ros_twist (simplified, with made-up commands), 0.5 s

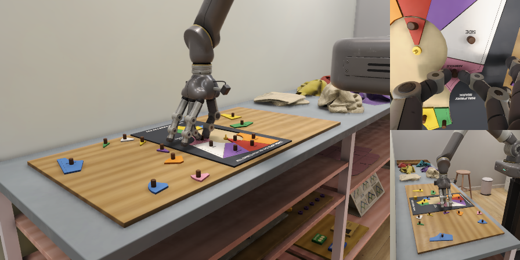R 615 72 41, -1 4 -100, -10 99 4, 10, tips 0 -18 176, 30 94 177, 0 15 178, -30 98 175. Base. Camera -153 670 315, 77 -58 -26, -60 -80 -3

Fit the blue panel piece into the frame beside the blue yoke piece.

twist: {linear: {x: 0.000, y: 0.000, z: 0.005}, angular: {x: 0.00, y: 0.00, z: 0.00}}
gripper: {position: 0.022}
thumb: {thumb_x: 0.000, thumb_y: -0.008, thumb_z: 0.000}
index: {index_x: 0.000, index_y: 0.050, index_z: -0.031}
middle: {middle_x: 0.000, middle_y: 0.011, middle_z: 0.000}
ring: {ring_x: 0.000, ring_y: 0.045, ring_z: -0.030}
cmd_vel: {linear: {x: 0.000, y: 0.000}, angular: {z: 0.000}}
